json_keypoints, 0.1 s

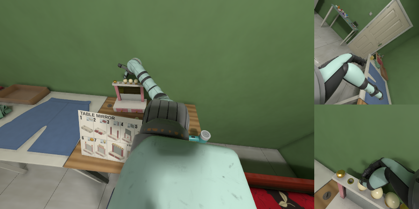R 380 -747 285, 51 13 -85, 19 -98 -3, 6, tips 15 31 103, 18 47 103, 4 53 105. L 408 107 362, 48 -88 1, -84 -46 29, 81, tips 13 10 103, 18 -89 104, 3 -89 105. Base. Head -80 45. Camera 30 -83 722, 9 -70 -71, -98 -17 5
{"right": {"points": [318.3, -762.1, 386.5, 377.4, -734.2, 285.0, 382.4, -759.9, 284.2], "thumb": [14.9, 31.2, 102.8], "index": [17.8, 46.7, 103.2], "middle": [3.5, 53.3, 104.8]}, "left": {"points": [349.7, 212.3, 360.5, 365.4, 84.1, 376.5, 449.8, 130.2, 347.0], "thumb": [12.7, 10.3, 103.3], "index": [17.8, -89.0, 104.3], "middle": [3.4, -89.5, 105.3]}, "base": [0.0, 0.0, 0.000], "head": [-1.396, 0.777]}

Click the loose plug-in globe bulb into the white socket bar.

{"right": {"points": [317.7, -761.1, 388.6, 376.7, -732.1, 287.1, 382.3, -760.5, 286.4], "thumb": [12.9, 29.2, 103.8], "index": [17.8, 50.7, 105.2], "middle": [3.5, 52.3, 104.9]}, "left": {"points": [349.0, 213.4, 360.6, 364.7, 85.3, 376.7, 449.1, 131.4, 347.2]}, "base": [-0.2, 0.2, 0.000], "head": [-1.395, 0.777]}
